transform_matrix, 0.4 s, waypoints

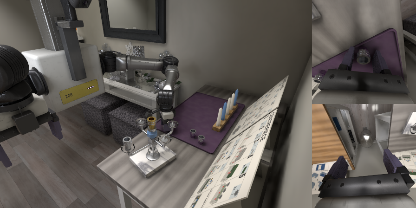R 500 -340 332, 0 0 -100, 0 100 0, 94. L 465 229 35, 0 0 -100, -77 64 0, 48. Base. Camera 905 -400 593, -55 68 -48, 79 62 -2
right matrix: -1.000 0.000 -0.001 0.500 0.000 1.000 0.000 -0.340 0.001 0.000 -1.000 0.332; gripper: 0.094
left matrix: -0.640 -0.768 -0.002 0.465 -0.768 0.640 -0.003 0.229 0.003 0.000 -1.000 0.035; gripper: 0.048
base: 0.000 0.000 0.000

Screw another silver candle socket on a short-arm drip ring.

left matrix: -0.640 -0.768 -0.001 0.465 -0.768 0.640 -0.003 0.229 0.003 -0.001 -1.000 0.035; gripper: 0.008
